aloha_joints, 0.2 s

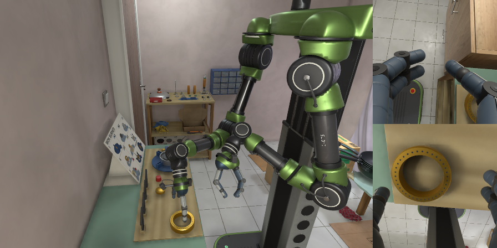R joints -34 15 82 37 -80 112, 471 118 86, 2 1 -100, 18 -98 0, 121, tips 0 -70 146, 12 69 146, -12 69 146. L joints -47 -25 137 124 99 15, 292 220 231, 0 67 -74, 100 0 0, 26, tips 0 22 145, 12 -21 146, -12 -21 146. Torso joints 717. Base. Camera 519 831 784, -9 -91 -40, -99 10 0
[-0.825, -0.443, 2.397, 2.161, 1.724, 0.262, 0.20, 0.000, 0.022, 0.145, 0.012, -0.021, 0.146, -0.012, -0.021, 0.146, -0.591, 0.262, 1.428, 0.637, -1.388, 1.946, 0.96, 0.000, -0.070, 0.146, 0.012, 0.069, 0.146, -0.012, 0.069, 0.146, 0.717, 0.000, 0.000, 0.000]

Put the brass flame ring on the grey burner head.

[-0.825, -0.442, 2.397, 2.161, 1.725, 0.262, 0.21, 0.000, 0.023, 0.145, 0.012, -0.021, 0.146, -0.012, -0.021, 0.146, -0.635, 0.296, 1.383, 0.626, -1.359, 2.007, 0.97, 0.000, -0.070, 0.146, 0.012, 0.069, 0.146, -0.012, 0.069, 0.146, 0.717, 0.000, 0.000, 0.000]
